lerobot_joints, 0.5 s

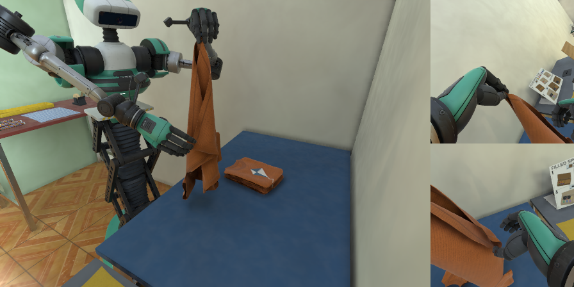R joints 121 34 -146 94 -58 -8 -115, 606 -74 327, 12 81 -58, 98 -18 -4, 50, tips 15 15 124, 21 80 125, 4 79 125, -13 80 121, -28 82 110. L joints 77 38 -48 107 49 -51 31, 570 26 595, 59 -39 -71, -58 41 -70, 0, tips 15 -43 124, 22 -49 125, 5 -50 126, -12 -47 122, -28 -49 109. Torso joints 370. Base. Camera 1094 -450 585, -64 65 -41, 71 70 1
{"right_j1.pos": 120.8, "right_j2.pos": 33.8, "right_j3.pos": -146.1, "right_j4.pos": 93.9, "right_j5.pos": -58.2, "right_j6.pos": -7.7, "right_j7.pos": -115.0, "right_grip.pos": 52, "right_thumb_x.pos": 15.1, "right_thumb_y.pos": 14.7, "right_thumb_z.pos": 123.9, "right_index_x.pos": 21.1, "right_index_y.pos": 79.5, "right_index_z.pos": 125.2, "right_middle_x.pos": 3.9, "right_middle_y.pos": 79.1, "right_middle_z.pos": 125.1, "right_ring_x.pos": -12.7, "right_ring_y.pos": 80.1, "right_ring_z.pos": 121.3, "right_little_x.pos": -27.7, "right_little_y.pos": 81.9, "right_little_z.pos": 109.5, "left_j1.pos": 77.1, "left_j2.pos": 38.3, "left_j3.pos": -47.9, "left_j4.pos": 106.9, "left_j5.pos": 49.2, "left_j6.pos": -51.2, "left_j7.pos": 30.6, "left_grip.pos": 0, "left_thumb_x.pos": 14.5, "left_thumb_y.pos": -42.7, "left_thumb_z.pos": 124.3, "left_index_x.pos": 21.9, "left_index_y.pos": -49.2, "left_index_z.pos": 125.3, "left_middle_x.pos": 4.8, "left_middle_y.pos": -50.4, "left_middle_z.pos": 125.8, "left_ring_x.pos": -12.4, "left_ring_y.pos": -47.4, "left_ring_z.pos": 122.0, "left_little_x.pos": -27.8, "left_little_y.pos": -49.3, "left_little_z.pos": 109.4, "t1.pos": 370.2, "forward.pos": 0.0, "left.pos": 0.0, "turn_left.pos": 0.0}

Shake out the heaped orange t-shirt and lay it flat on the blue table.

{"right_j1.pos": 118.9, "right_j2.pos": 28.8, "right_j3.pos": -147.0, "right_j4.pos": 93.0, "right_j5.pos": -47.3, "right_j6.pos": -11.2, "right_j7.pos": -122.9, "right_grip.pos": 52, "right_thumb_x.pos": 15.2, "right_thumb_y.pos": 14.5, "right_thumb_z.pos": 123.9, "right_index_x.pos": 21.1, "right_index_y.pos": 79.7, "right_index_z.pos": 125.2, "right_middle_x.pos": 3.9, "right_middle_y.pos": 79.1, "right_middle_z.pos": 125.0, "right_ring_x.pos": -12.7, "right_ring_y.pos": 80.3, "right_ring_z.pos": 121.3, "right_little_x.pos": -27.7, "right_little_y.pos": 82.1, "right_little_z.pos": 109.5, "left_j1.pos": 77.1, "left_j2.pos": 38.3, "left_j3.pos": -47.9, "left_j4.pos": 106.9, "left_j5.pos": 49.2, "left_j6.pos": -51.2, "left_j7.pos": 30.6, "left_grip.pos": 0, "left_thumb_x.pos": 22.0, "left_thumb_y.pos": -88.0, "left_thumb_z.pos": 94.5, "left_index_x.pos": 17.8, "left_index_y.pos": -22.8, "left_index_z.pos": 110.0, "left_middle_x.pos": 5.0, "left_middle_y.pos": -35.1, "left_middle_z.pos": 116.9, "left_ring_x.pos": -12.3, "left_ring_y.pos": -48.1, "left_ring_z.pos": 121.9, "left_little_x.pos": -27.8, "left_little_y.pos": -49.2, "left_little_z.pos": 109.4, "t1.pos": 370.2, "forward.pos": 0.0, "left.pos": 0.0, "turn_left.pos": 0.0}
